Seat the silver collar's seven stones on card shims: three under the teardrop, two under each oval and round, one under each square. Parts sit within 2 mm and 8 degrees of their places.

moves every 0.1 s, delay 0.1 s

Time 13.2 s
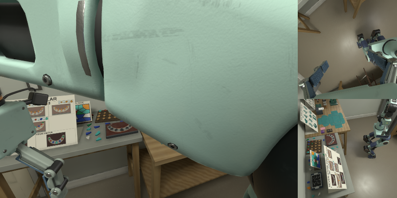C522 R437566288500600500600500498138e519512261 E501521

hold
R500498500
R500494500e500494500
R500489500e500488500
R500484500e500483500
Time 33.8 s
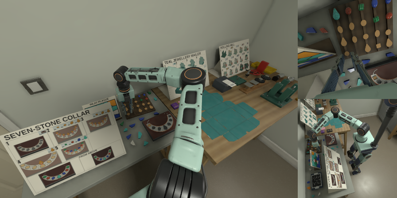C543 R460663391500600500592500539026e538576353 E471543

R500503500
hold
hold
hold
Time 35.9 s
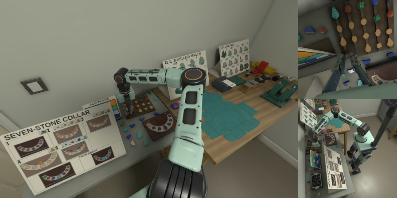C543 R463662389500600501592500540018e543574351 E471543

R534492477499493500500e535494483
R541497473499493500500e540494478
R545500470499492499500e544494473
R545501469499492499500e541496471
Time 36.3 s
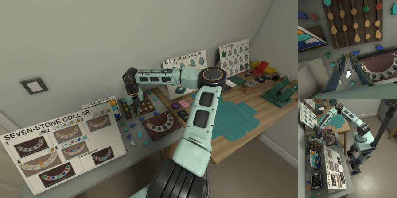C543 R479659379499600501587500549019e561571341 E471543

R542501471499492499500e538497470
R536503475499493499500e532498472
R529505480499495499500e524499477
R523505485499496499500e517500482
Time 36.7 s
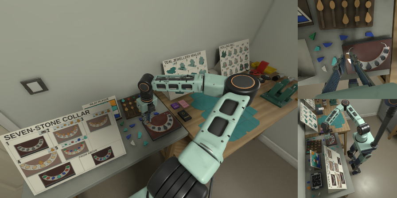C543 R496660366500600501581500559019e576570329 E471543

R516505489499497499500
R510505493499498500500
R505504497
R502503499
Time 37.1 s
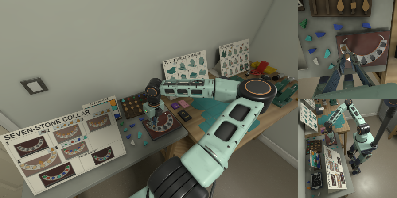C543 R502662362500600500579500562019e580571324 E471543

hold
hold
hold
R501503501
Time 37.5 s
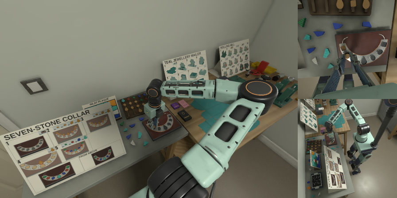C543 R502662362500600500579500562019e579571324 E471543

R501505501
R500504501
R500503500500500500510
R500501500500500500505
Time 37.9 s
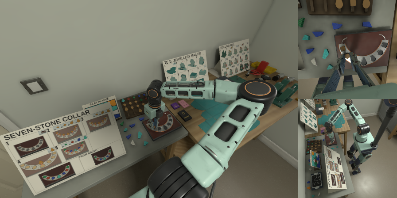C543 R502664362500600500579501562020e579572325 E471543

R500500500
hold
hold
R500496500
R500492500
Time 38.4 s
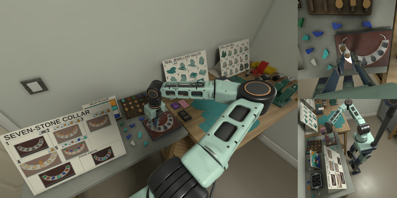C543 R502663362500600500579501562024e579571325 E471543

R498491505500501500500
R496491512500503500500e494499506
R492493522500505500500e489502513
R490494531500507500500e484502518
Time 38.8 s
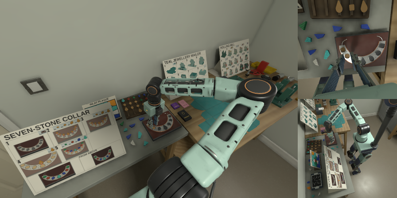C543 R500659368500600500581500558024e577570327 E471543

R488497538500508500500e479503522
R486499542501509500500e477505523
R484500545501510500500e473506525
R485500544501510500500e473506523
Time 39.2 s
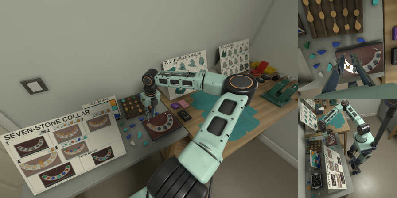C543 R495659383500600499587500549024e567572337 E471543

R486499545501510500500e472507522
R486500543501510500500e472508520
R487502538501509500500e474509517
R489504533502507500500
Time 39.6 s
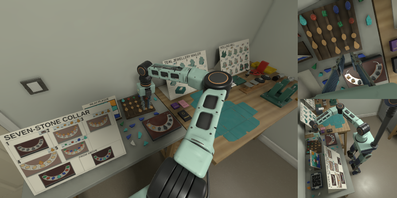C543 R488659404500600499594500533024e554576347 E471543

R492506526502505500500
R494507520501504500500
R496507513501503500500
R497506507501502500500
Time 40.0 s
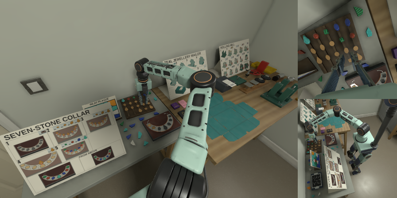C543 R486662413500600499596500527024e546579351 E471543

R499504503
R500503501
hold
hold
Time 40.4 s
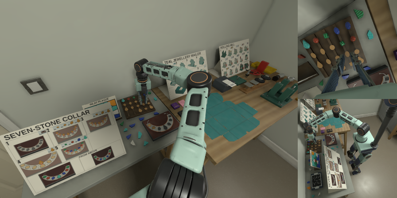C543 R485663414500600500597500526024e545580351 E471543

hold
hold
R499505501500498500500
R499510502500496500500
R499511502
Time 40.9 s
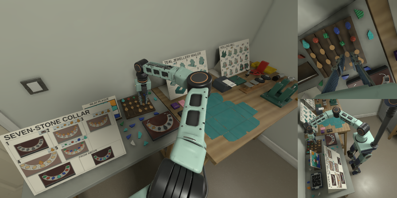C543 R485665415500600500596500528024e545581352 E471543

R500508501e501506500
Re502506500
hold
hold
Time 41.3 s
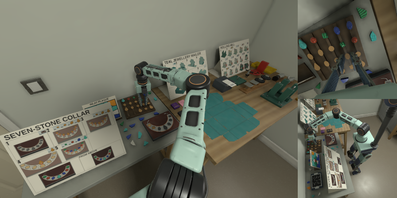C543 R485668415500600500596500529024e545583352 E471543

R500500500500500500492
hold
hold
hold
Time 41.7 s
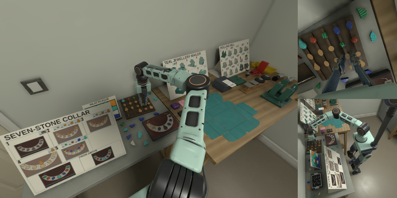C543 R485668415500600500596500529017e545583352 E471543

hold
R500495500
R500489499
R503486493500501500500
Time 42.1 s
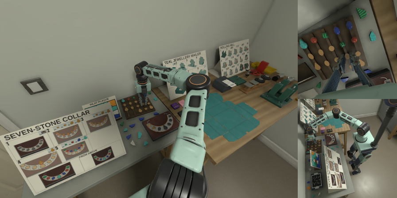C543 R485665415500600500596500529017e545582352 E471543

R506485486500502500500
R511486477500503500500
R515489468500504500500e528486483
R519494460500506500500e535491478
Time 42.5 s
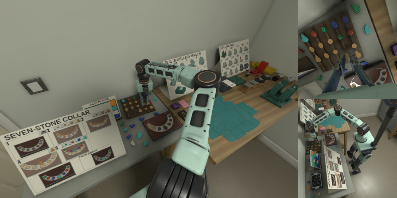C543 R490660405500600501597500525017e554575346 E471543

R521498454499507500500e536490475
R522500452499507500500e534488473
R522501452499507500500e532489471
R522501452499507500500e531490469
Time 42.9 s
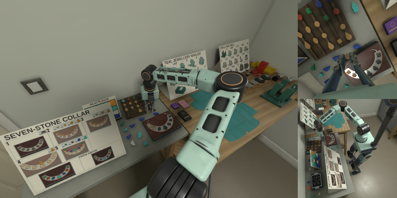C543 R500659382500600501599500513017e570570334 E471543

R521501453499506500500e527491470
R519502457498506500500e523492472
R516504464498505500500e520495475
R513505473499504500500e515498480
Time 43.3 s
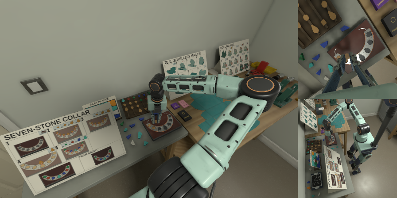C543 R507660366500600501600500506017e580566321 E471543

R510505480499503500500
R506505486499502500500
R504505492499501500500
R502503496
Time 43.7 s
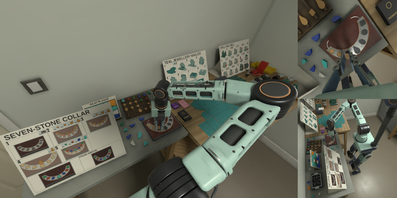C543 R511662359500600500600500502017e584566316 E471543

R500502499
hold
hold
hold
